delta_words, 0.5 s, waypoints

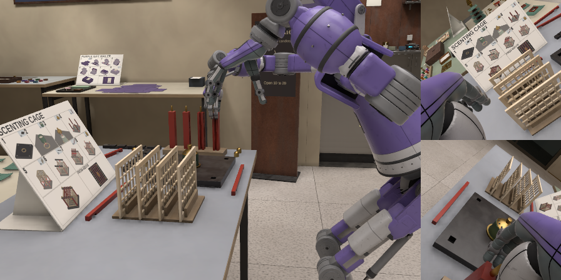R 14 315 1609, 0 100 0, -26 0 -97, 37, tips 15 21 124, 24 73 126, 7 73 125, -10 40 66. L 59 155 971, 0 100 0, 98 0 -21, 96, tips 15 12 123, 21 -106 124, 4 -106 125, -13 -107 122. Base. Camera 481, -1 25 97, 100 2 0

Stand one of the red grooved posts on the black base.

R down 10 tipaway 0 close 19t500509500i500488500m500490500r500500500 L right 0 B500500500
